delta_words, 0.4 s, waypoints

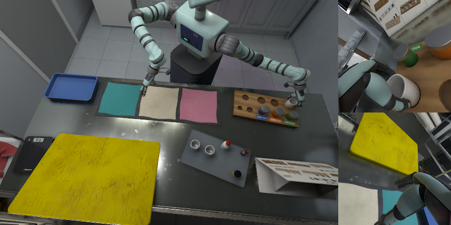R -105 861 573, 0 100 0, -68 0 -73, 81, tips 13 -10 103, 18 89 104, 3 90 105. L 835 991 562, 0 100 0, -47 1 88, 47, tips 13 -6 104, 17 -66 105, 3 -66 105. Base. Camera 1055, 1 90 44, 100 -1 0

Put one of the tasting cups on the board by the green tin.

R right 0 tipaway 0 L right 1 down 9 close 15t500482498i500511499m500506499 B500500500
